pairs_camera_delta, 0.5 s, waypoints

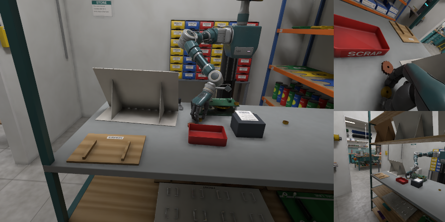R 174 36 1038, -2 92 38, -83 20 -53, 29, tips 15 24 125, 23 68 126, 6 69 125, -10 40 66, -21 39 60. Base. Camera 455, 2 -92 -39

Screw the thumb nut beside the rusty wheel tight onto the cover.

position x=+0 y=+3 z=+1 rotation rx=-0.3 ry=+0.2 rz=+0.3 grip=-25 thumb thumb_x=+2 thumb_y=+26 thumb_z=-9 index index_x=-1 index_y=-16 index_z=-4 middle middle_x=+0 middle_y=-14 middle_z=-5 ring ring_x=+0 ring_y=+0 ring_z=-2 little little_x=+0 little_y=+0 little_z=-2 | base forward=+0 left=+0 turn_left=+0.0
